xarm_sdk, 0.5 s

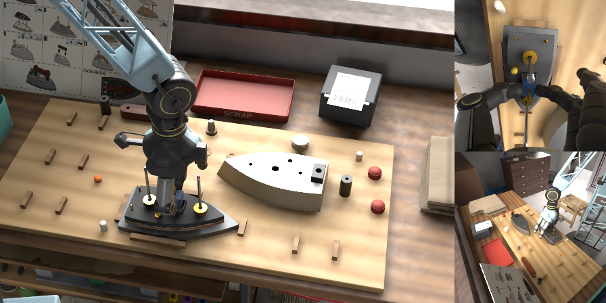R 500 -281 76, 2 1 -100, 96 -28 1, 18, tips 0 -24 157, 30 95 176, 0 17 159, -30 98 175. Base. Camera -401 -324 1088, 71 -5 -71, -8 -100 -2
arm.set_servo_cartesian([500.2, -280.6, 76.2, 179.3, -0.9, 73.6])
arm.set_gripper_position(99)
arm.move_thumb(0.0, -23.8, 157.2)
arm.move_index(30.3, 95.2, 175.9)
arm.move_middle(0.0, 17.1, 159.3)
arm.move_ring(-30.3, 98.0, 175.4)
base.move(0.0, 0.0, 0.0)

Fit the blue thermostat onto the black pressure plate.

arm.set_servo_cartesian([500.3, -280.6, 62.4, 179.4, -1.3, 73.9])
arm.set_gripper_position(16)
arm.move_thumb(0.0, -12.4, 151.5)
arm.move_index(30.3, 94.9, 176.0)
arm.move_middle(0.0, -0.8, 149.9)
arm.move_ring(-30.3, 98.1, 175.3)
